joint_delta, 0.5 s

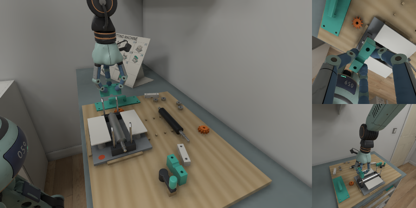R joints -1 13 124 9 39 83, 386 31 1011, 1 10 -99, 0 -99 -10, 28, tips 0 -21 151, 20 11 147, -20 10 146. Torso joints 313. Base. Camera 308 -504 1237, 37 79 -49, 91 -41 3

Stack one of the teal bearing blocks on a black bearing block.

R506496514512494485485t500509497i497495498m503494498 B500500500
